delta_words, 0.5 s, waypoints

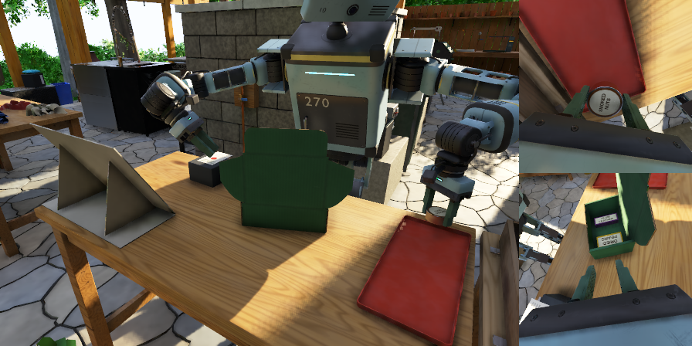R -144 318 865, 70 71 -12, -17 0 -99, 37. L 458 441 693, 0 100 0, -32 -1 95, 57. Base. Camera 511, 0 42 91, 100 1 0

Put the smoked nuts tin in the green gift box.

R right 0 L left 97 up 57 away 60 cw 9 close 4 B500500500
